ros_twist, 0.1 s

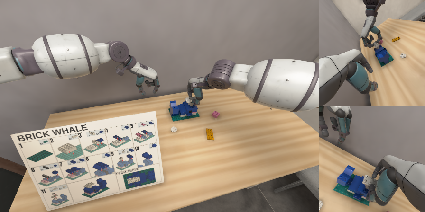R 769 -61 104, -2 3 -100, 93 36 -1, 13, tips 24 34 134, 26 80 136, 9 56 79. L 753 172 137, 1 -1 -100, -42 91 -1, 21, tips 21 -29 153, 23 -87 154, 9 -54 93. Base. Head 11 46. Camera 226 15 594, 68 13 -72, 19 -98 0

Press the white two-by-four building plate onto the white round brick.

right_twist: {linear: {x: 0.006, y: -0.004, z: -0.015}, angular: {x: 0.00, y: 0.00, z: 0.00}}
right_gripper: {position: 0.000}
right_thumb: {thumb_x: 0.000, thumb_y: 0.000, thumb_z: 0.000}
right_index: {index_x: 0.000, index_y: 0.000, index_z: 0.000}
right_middle: {middle_x: 0.000, middle_y: 0.000, middle_z: 0.000}
left_twist: {linear: {x: 0.000, y: 0.000, z: 0.000}, angular: {x: 0.00, y: 0.00, z: 0.00}}
left_gripper: {position: 0.020}
left_thumb: {thumb_x: 0.000, thumb_y: 0.000, thumb_z: 0.000}
left_index: {index_x: 0.000, index_y: 0.000, index_z: 0.000}
left_middle: {middle_x: 0.000, middle_y: 0.000, middle_z: 0.000}
cmd_vel: {linear: {x: 0.000, y: 0.000}, angular: {z: 0.00}}
head: {pan: 0.00, tilt: 0.00}
